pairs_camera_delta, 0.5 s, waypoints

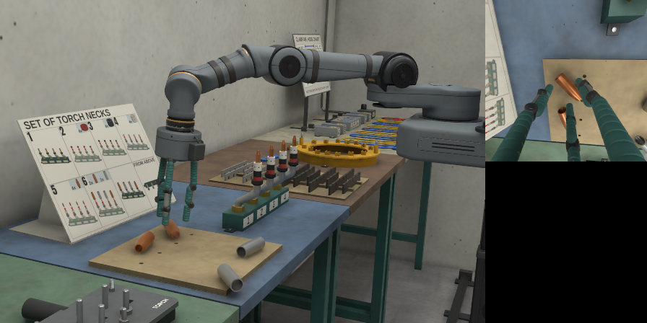R -164 123 1465, -12 97 19, 94 5 33, 57. Base. Camera 475, 3 -98 -21

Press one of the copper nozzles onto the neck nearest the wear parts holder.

position x=-4 y=+27 z=+5 rotation rx=+0.1 ry=+0.4 rz=+0.2 | base forward=+0 left=+0 turn_left=+0.0
